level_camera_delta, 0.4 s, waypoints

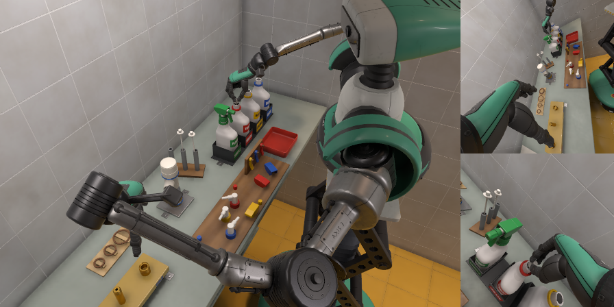R 13 781 1191, -8 100 -2, -98 -7 19, 3, tips 15 36 124, 24 53 126, 7 57 125, -10 42 58, -22 41 53. L -187 564 420, 0 100 0, 11 0 -99, 96, tips 15 12 123, 21 -106 124, 4 -106 125, -13 -107 122, -28 -104 102. Base. Camera 1823, -1 67 74, 100 2 0

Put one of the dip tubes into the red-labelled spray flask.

R500510500500500500497t501506499i499498499m500496498r500500501l500500500 L500500500 B500500500
